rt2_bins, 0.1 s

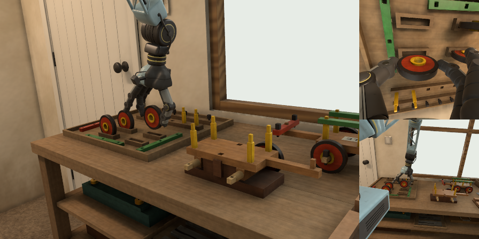R 726 19 911, -4 21 -98, -16 97 21, 77, tips 0 -54 176, 30 98 175, 0 47 178, -30 97 175. Camera 123 -890 1181, 60 76 -26, 77 -63 -6

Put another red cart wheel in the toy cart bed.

0 125 119 137 129 128 126 150 128 128 128 128 128 128 128 128 128 128 128 128
